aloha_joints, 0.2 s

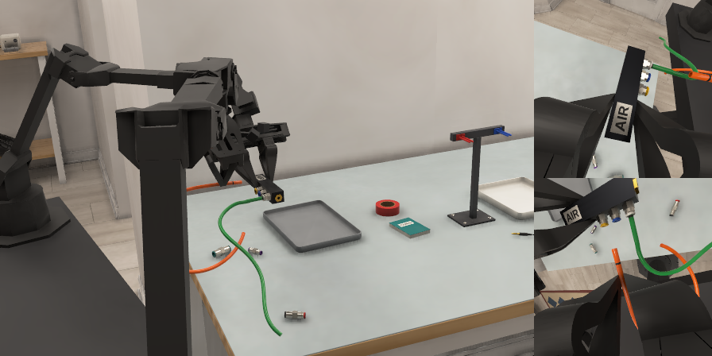R joints 56 17 73 6 73 -115, 326 -40 1036, 8 30 -95, -15 -94 -31, 5. L joints 43 34 61 34 65 117, 422 -8 996, -8 -63 -78, -99 12 0, 22. Camera -101 -1000 1423, 44 83 -35, 87 -49 -6
[0.749, 0.586, 1.060, 0.600, 1.129, 2.039, 0.33, 0.978, 0.299, 1.268, 0.100, 1.276, -2.015, 0.07]

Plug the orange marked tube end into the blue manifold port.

[0.749, 0.583, 1.065, 0.600, 1.133, 2.033, 0.25, 0.968, 0.302, 1.261, 0.106, 1.287, -2.030, 0.01]
